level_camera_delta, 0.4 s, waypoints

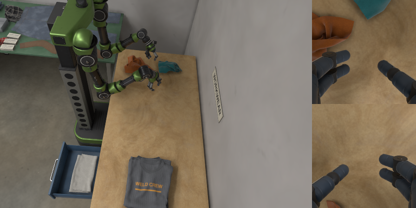R 139 1411 1139, 20 98 0, -73 14 -66, 44, tips 0 -31 145, 12 30 146, -12 30 146. L 111 1409 1450, 20 98 -3, 77 -17 -61, 40, tips 0 29 145, 12 -28 147, -12 -28 146. Base. Camera 2432, 8 82 57, 99 -10 0

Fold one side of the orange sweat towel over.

R506530660495468510501t500500500i500500500m500500500 L428526591495505506501t500500500i500500500m500500500 B500500500
